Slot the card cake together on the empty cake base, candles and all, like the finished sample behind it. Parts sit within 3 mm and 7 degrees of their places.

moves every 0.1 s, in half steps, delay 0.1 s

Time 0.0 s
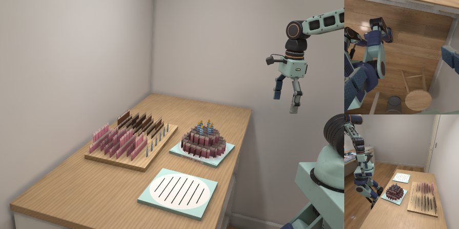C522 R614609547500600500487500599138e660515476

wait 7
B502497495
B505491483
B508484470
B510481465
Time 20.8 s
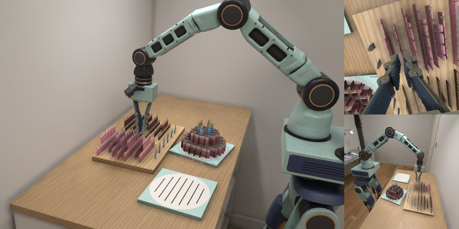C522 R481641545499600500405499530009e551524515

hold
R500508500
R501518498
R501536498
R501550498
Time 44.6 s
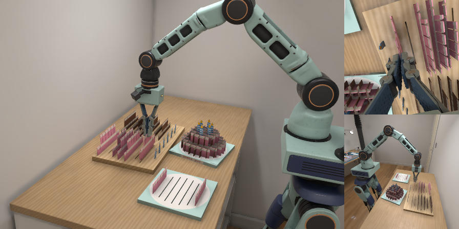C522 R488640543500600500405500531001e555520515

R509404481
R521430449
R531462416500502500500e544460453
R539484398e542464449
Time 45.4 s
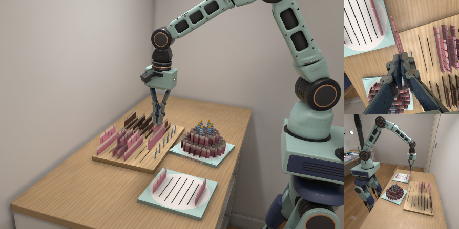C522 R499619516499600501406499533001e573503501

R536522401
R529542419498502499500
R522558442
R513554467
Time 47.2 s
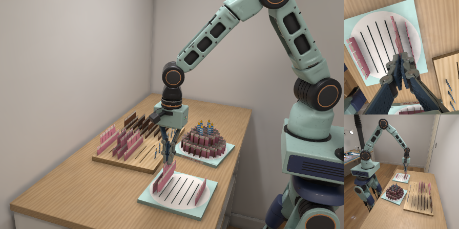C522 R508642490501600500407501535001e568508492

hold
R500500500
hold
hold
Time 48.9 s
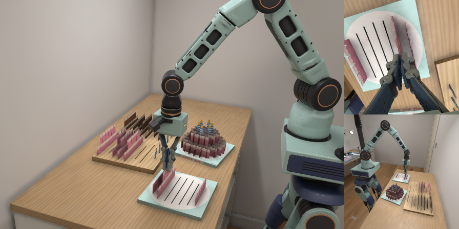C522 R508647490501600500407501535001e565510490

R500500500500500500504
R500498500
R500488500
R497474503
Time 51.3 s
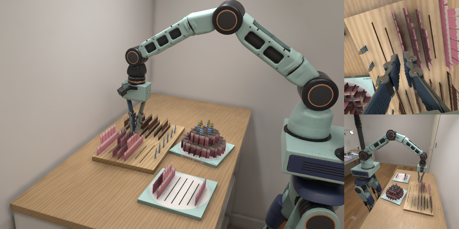C522 R475641547500600500405500530010e548529519

R493502502
R490502502
R493504502
R496506502
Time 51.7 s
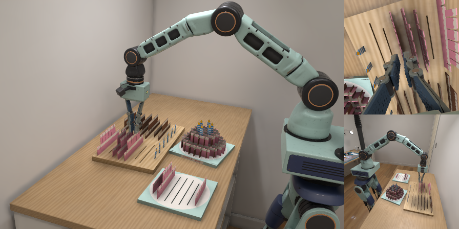C522 R474641547500600500405500530010e547530519

R500510500
R501520498
R504526498
R504522498
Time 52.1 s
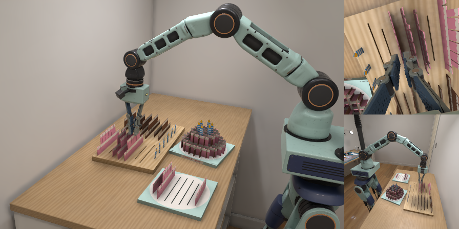C522 R474645547500600500405500530010e546532520

R503514500
hold
R500502500
R500500500500498500490
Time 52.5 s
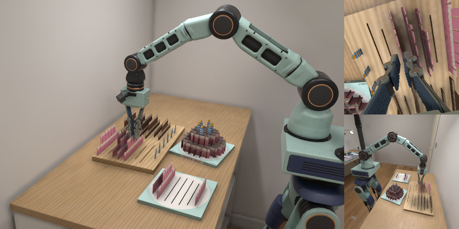C522 R474647547500600500405500530010e546533520

hold
R500500500
hold
hold
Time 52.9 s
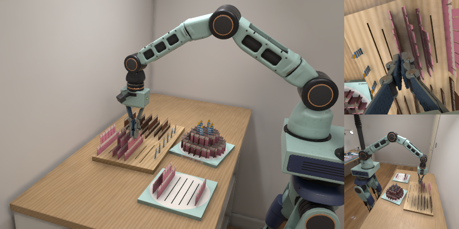C522 R474647547500600500404500530001e546533520

hold
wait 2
R500486500
R500470500
R500442500
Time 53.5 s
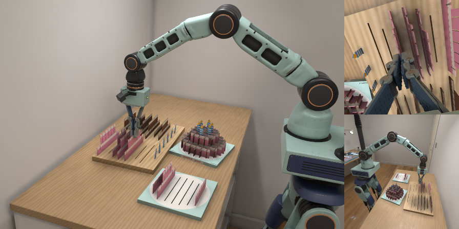C522 R474645547500600500404500530001e546532520

R500422500
R503404497
R508404488
R527428460501502498500
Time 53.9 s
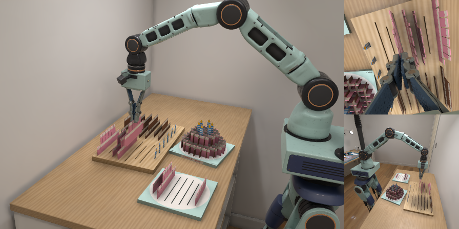C522 R475628547499600500404500530001e551525519

R545456430e545442452
R558480413500504500500e549444447
R559492411
R559498411498502499500
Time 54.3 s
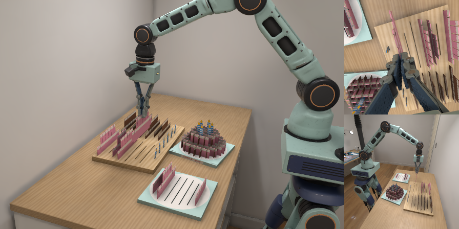C522 R485619531499600500405499532001e561513511

R558500413498502499500
R559500408
R559500408498502499500
R559502411
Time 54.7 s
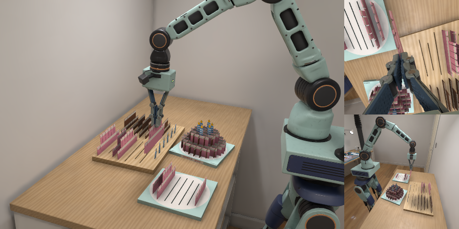C522 R498619512499600500406499533001e572504503

R558506413500504497500
R554510417
R548512427
R534514450
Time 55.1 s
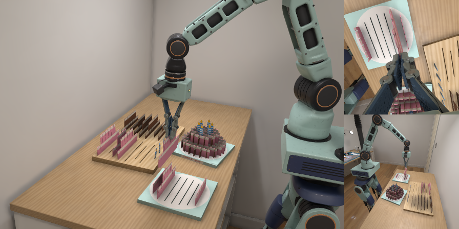C522 R510621494500600501406499535001e581499497

R521514470497502500500
R509510487
R501504496500500500500
R500500500
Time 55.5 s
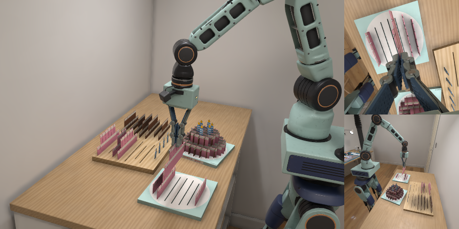C522 R514623488499600500407500536001e583498495

hold
R500500500
R498510499
R498522499
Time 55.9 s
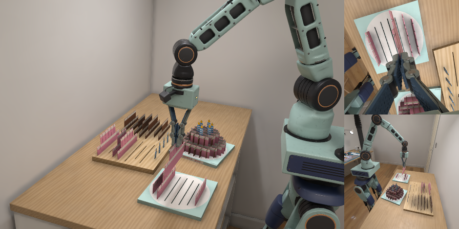C522 R514623488499600500406499535001e583498495

R497542500500498497500
R500560500e459522486
R500570500
R500566500500500500500
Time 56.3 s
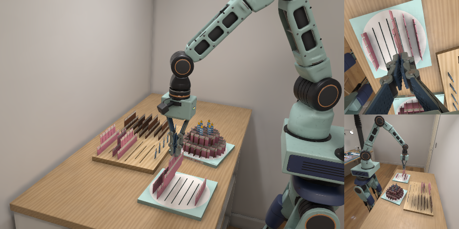C522 R514635488501600500406501535001e575503492

R502550501
R500530500
R500512500
hold
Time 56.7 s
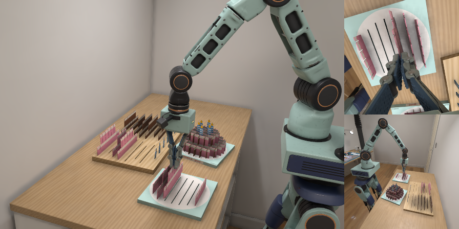C522 R514643488501600500406501534001e571506491

hold
R500500500
R500504500
R500508500500502500500
R498508499
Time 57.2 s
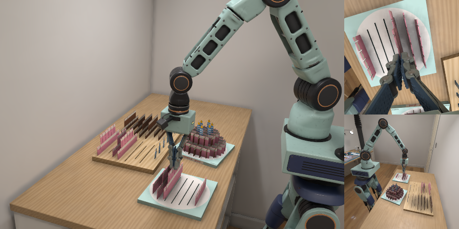C522 R514644488501600500406501535001e570506491

R500508500
R500510500
R500510500
R500510500
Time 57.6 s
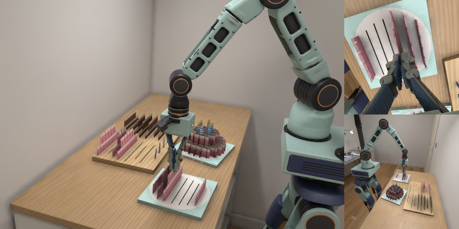C522 R514646488501600500406501535001e568507491

R500508500
hold
R500502500
R500500500
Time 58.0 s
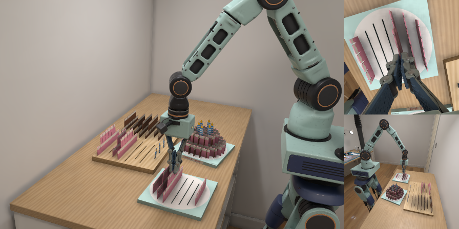C522 R514647488501600500406501535001e568508491

hold
hold
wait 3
R500500500500500500510
R500500500500500500504
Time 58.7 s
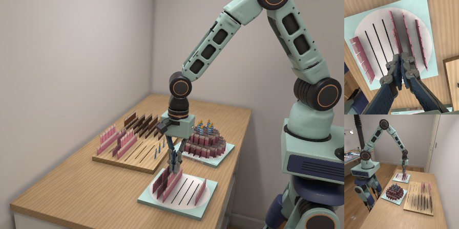C522 R514647488501600500406501535001e568508491

R500494500
R500484500
R495470506
R484454518
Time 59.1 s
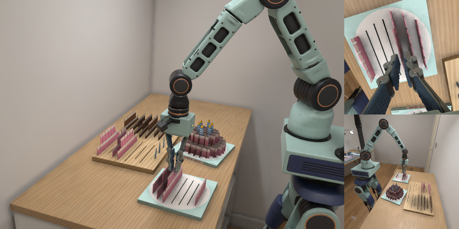C522 R514643489501600500406501535010e570506492

R466454536
R446468556502498501500
R432484571
R430494574502498501500
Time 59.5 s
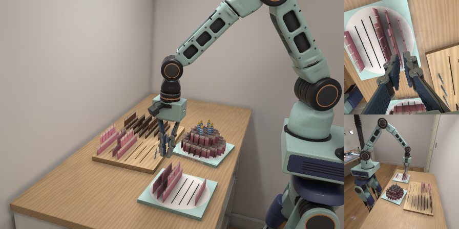C522 R505636497500600501406500534010e570506495

R428498576500498503500
R428500576
R428500576502500504500
R430500574502498504500
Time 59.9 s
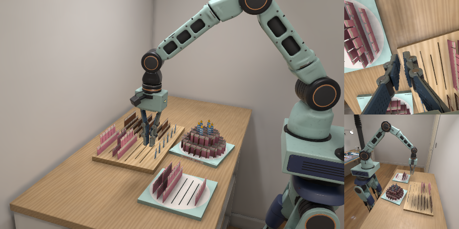C522 R487636515499600501406499534010e559514504

R430500574502498504500e461544529
R430500574e461548529
R430500574502498504500e460552534
R430500574
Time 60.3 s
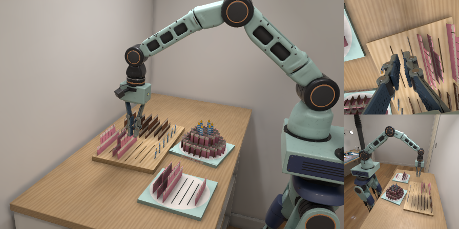C522 R474636529498600501405498533010e552522510

R430502574502498504500
R430506571
R431510570502498504500
R436516564
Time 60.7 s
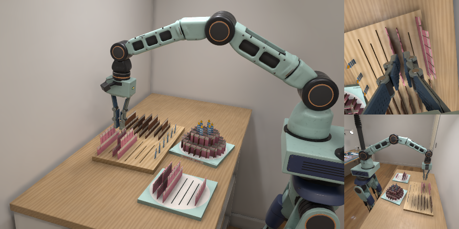C522 R457637547496600502405496531010e541543521

R450518551502500504500
R467518535
R483512517
R492506506
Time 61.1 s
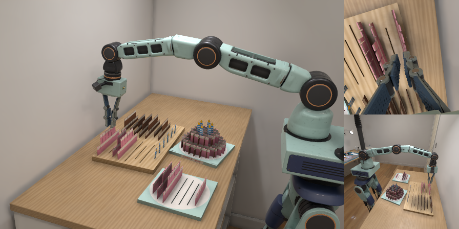C522 R450641555495600502405495531010e537559527

hold
hold
hold
R494500500
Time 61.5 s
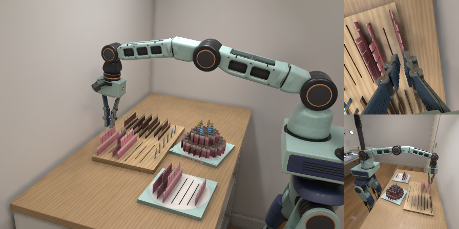C522 R449641555495600502405494531010e536561528

R492502501
R492504503500498503500
R492504503499498504500
R496510502
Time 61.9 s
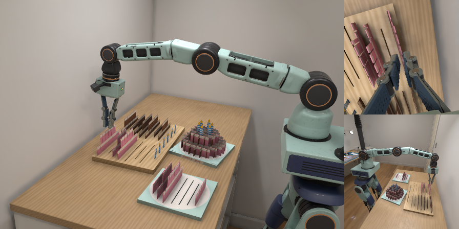C522 R447641556493600502405493530010e536564528

R499522502
R499520502
R500516500
R504514498
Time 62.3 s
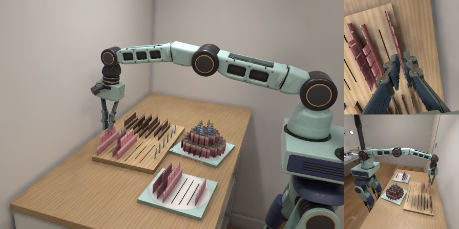C522 R447645556493600502405493530010e536566529

R508512497
R508506497
R508502497
R505500497
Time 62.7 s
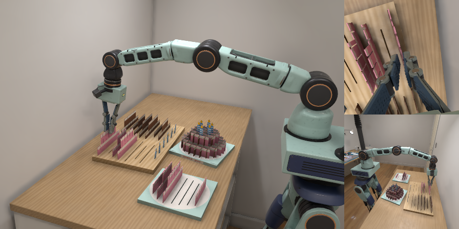C522 R449647555493600502405492530010e536561528

hold
hold
R500500500500500500490
hold
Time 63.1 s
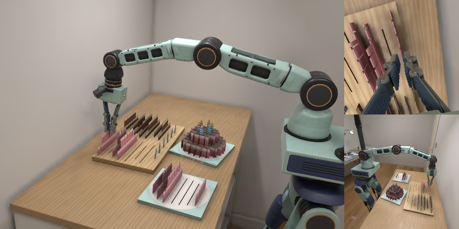C522 R449647555493600502405493530008e537560527

hold
hold
hold
hold
R500488500
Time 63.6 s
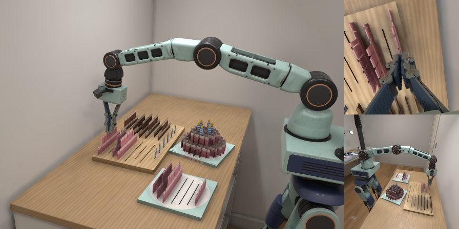C522 R449647555493600502405493530001e537560527

R503470500
R507442498
R514420496
R521404492
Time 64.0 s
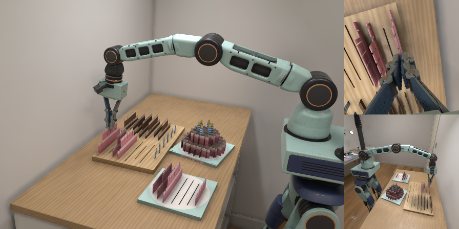C522 R450639555492600502405492530001e539551527

R529404485
R546428463
R566456440498500496500
R576478426498502496500e552404447
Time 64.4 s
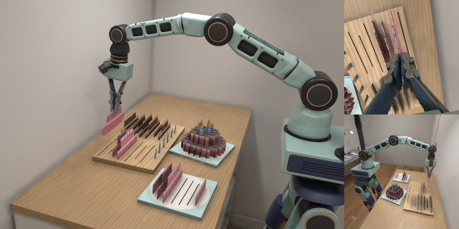C522 R456622551492600502405492530001e544536523

R576490423498502496500
R574498424
R574500421498502496500
R574500421498502496500
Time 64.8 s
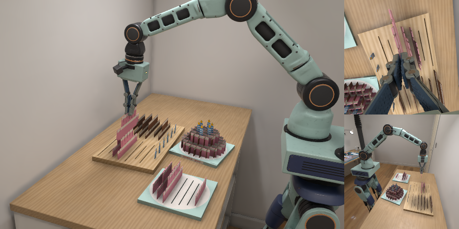C522 R473619535493600501405493531001e557517513

R574500421500502494500
R574500421
R576500420498502496500
R576500420
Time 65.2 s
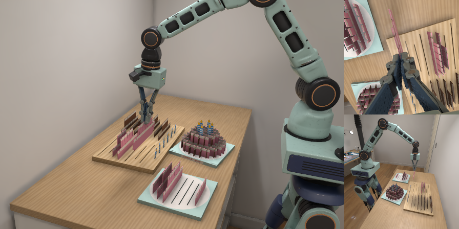C522 R489619518495600501406495532001e568506505

R574502421497502495500
R574502421
R573504423
R569510427498502496500
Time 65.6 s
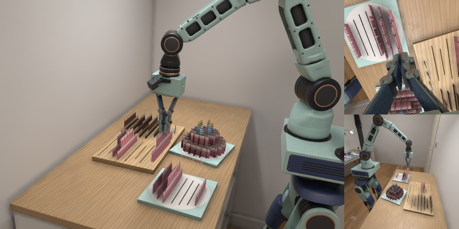C522 R505619501497600500406498534001e580499500

R558514437
R542516455
R525514474
R511508488
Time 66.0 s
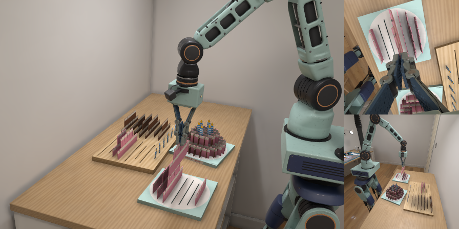C522 R518622487499600500406499535001e587496496

R504504495498500499500
hold
hold
R498508499
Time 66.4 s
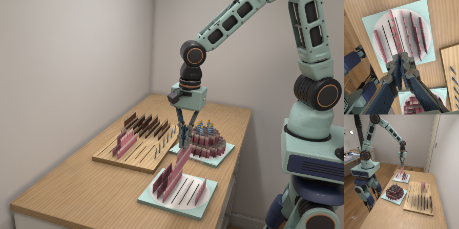C522 R520623486500600499406500535001e587496496

R498522499
R498544499500500497500
R500560500e458522484
R500568500
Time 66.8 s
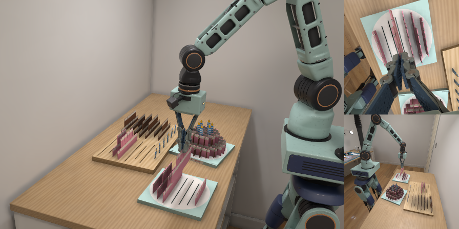C522 R520628486501600499406501535001e583498495

R501564498500500500500
R500548500
R500528500
R500512500
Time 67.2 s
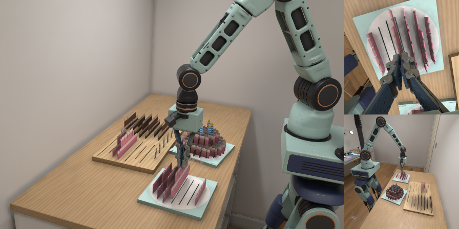C522 R520642486502600499406502535001e574503493

hold
hold
R500500500
R499504502
R497508503
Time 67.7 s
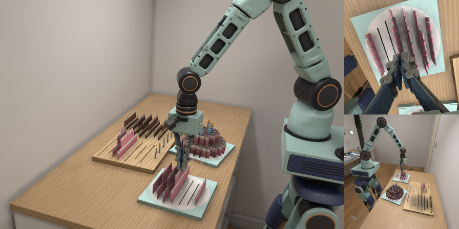C522 R520643486501600499406501535001e573503493

R497510500
R498508499
R500508500
R500510500
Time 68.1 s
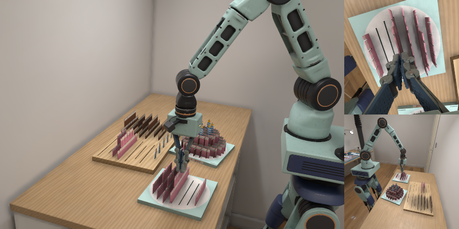C522 R519645486501600499406502535001e572505492

R500510500
R500508500
hold
R500502500
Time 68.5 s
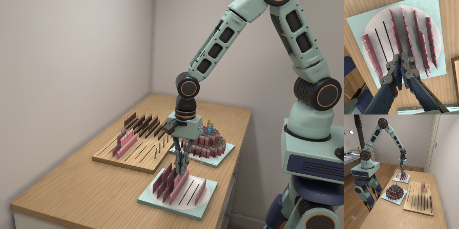C522 R519647486501600499406502535001e570505492

hold
hold
R500500500500500500510
R500500500500500500504
R500494500
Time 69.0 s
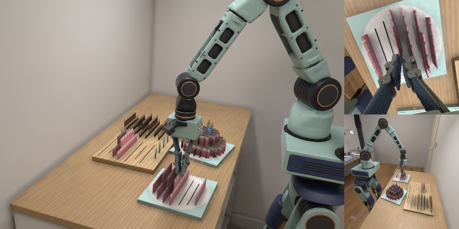C522 R519647486501600500406502535011e570506492

R500484500
R495468509
R483454522
R466454542
